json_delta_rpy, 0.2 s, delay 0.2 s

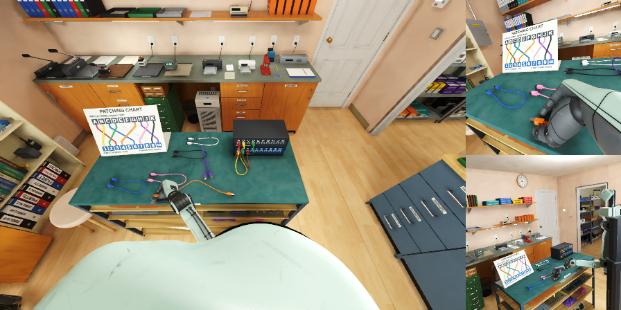R 196 566 877, -41 58 -71, 81 58 0, 14, tips 21 33 149, 20 79 150, 7 52 90, -13 48 80. Base. Head 30 52. Camera 95 37 1677, 53 31 -79, 50 -87 0

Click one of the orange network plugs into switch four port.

{"arm": {"grip": 0.07, "thumb": {"thumb_x": -0.7, "thumb_y": 5.7, "thumb_z": -0.1}, "index": {"index_x": 0.2, "index_y": -5.0, "index_z": 0.0}}}
